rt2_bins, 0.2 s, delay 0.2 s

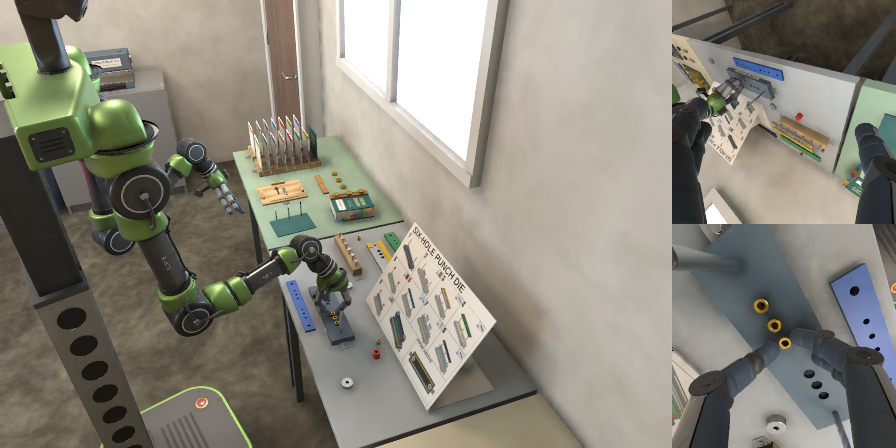R 519 -258 860, 0 -1 -100, -75 66 0, 19, tips 0 -13 146, 12 14 146, -12 32 146. L 429 174 1020, 20 -70 -68, 45 69 -57, 126, tips 0 75 145, 12 -74 147, -12 -74 147. Base. Camera -64 -1184 1935, 45 69 -57, 83 -56 -2

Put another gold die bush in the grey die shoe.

0 122 119 155 128 128 128 165 128 128 128 128 128 128 128 125 128 128 128 128 128 128 128 0 128 128 128 128 128 128 128 128 128 128 128 128
